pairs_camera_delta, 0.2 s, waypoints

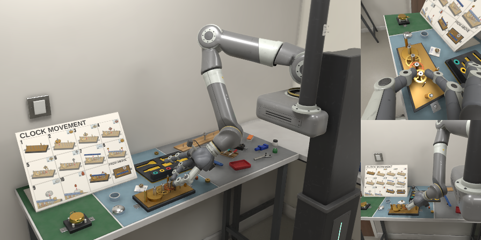R -16 234 1334, -77 63 8, -21 -37 91, 17, tips 0 -22 176, 30 111 168, 0 19 178, -30 113 166. Camera 1599, 0 -94 -34

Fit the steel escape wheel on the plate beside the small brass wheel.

position x=+0 y=-11 z=-4 grip=-1 thumb thumb_x=+0 thumb_y=+0 thumb_z=+0 index index_x=+0 index_y=+12 index_z=-9 middle middle_x=+0 middle_y=+1 middle_z=+0 ring ring_x=+0 ring_y=+10 ring_z=-8
